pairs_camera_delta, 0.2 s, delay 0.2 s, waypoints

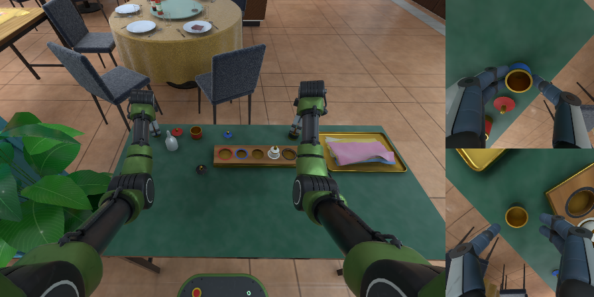R 333 -102 891, 0 62 78, -47 69 -55, 64, tips 0 -41 145, 12 40 146, -12 40 147. L -320 -90 941, -1 61 79, -41 -72 55, 34, tips 0 26 145, 12 -25 147, -12 -25 146. Base. Head 0 52. Camera 727, 0 -61 -79

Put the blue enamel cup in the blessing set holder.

R: position x=+4 y=+0 z=+7 rotation rx=+0.4 ry=+0.1 rz=+0.0 grip=+1 index index_x=+0 index_y=+0 index_z=+0 middle middle_x=+0 middle_y=+0 middle_z=+0 | L: position x=-1 y=+0 z=-1 rotation rx=-0.2 ry=+0.5 rz=+0.1 grip=-15 thumb thumb_x=+0 thumb_y=-8 thumb_z=-2 index index_x=+0 index_y=+6 index_z=-2 middle middle_x=+0 middle_y=+6 middle_z=-2 | base forward=+0 left=+0 turn_left=+0.0
